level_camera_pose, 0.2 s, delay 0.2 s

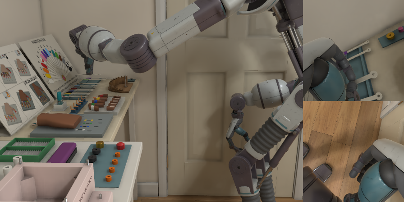R 483 758 1664, 58 77 -25, -72 63 29, 37, tips 21 29 153, 30 87 155, 6 87 154. L -332 358 1736, -1 100 4, 10 4 -99, 0, tips 24 -46 134, 28 -69 136, 9 -54 86. Base. Camera 1204, -1 28 96, 100 2 0
R621690666558577475428563529037t500500500i500500500m500500500 L417590684499600504510504401000t500500500i500500500m500500500 B500500500

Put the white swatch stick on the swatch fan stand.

R621689666558577475428563529037i500500499 L427577678497600502537503407000t500498499i500502499
